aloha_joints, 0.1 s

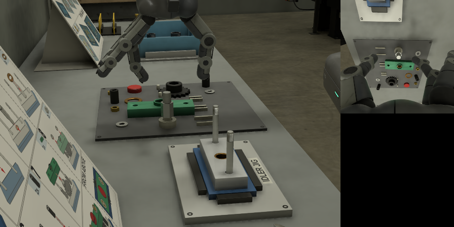R joints -3 9 13 116 -20 64 -12, 486 112 987, 0 0 -100, 98 18 0, 92, tips 0 -65 176, 30 125 157, 0 51 178, -30 125 157. Torso joints 696. Camera 372 994 1231, 12 -93 -35, -99 -12 -2
[-0.051, 0.154, 0.220, 2.033, -0.341, 1.125, -0.201, 0.61, 0.000, -0.065, 0.176, 0.030, 0.125, 0.157, 0.000, 0.051, 0.178, -0.030, 0.125, 0.157, 0.696]

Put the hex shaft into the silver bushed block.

[-0.032, 0.178, 0.203, 2.036, -0.340, 1.088, -0.212, 0.48, 0.000, -0.056, 0.176, 0.030, 0.124, 0.157, 0.000, 0.039, 0.178, -0.030, 0.125, 0.157, 0.696]
